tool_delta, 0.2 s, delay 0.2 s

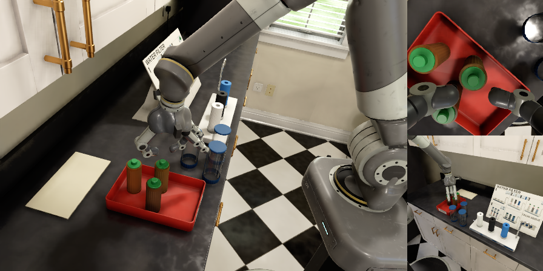R -34 569 656, -6 99 13, 90 0 43, 32, tips 0 -30 158, 30 125 157, 0 25 160, -30 120 161. Camera 1640, 8 60 79, 99 -14 0

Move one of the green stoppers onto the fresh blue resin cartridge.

R500500500500500500497t500503500i500500500m500500500r500504496
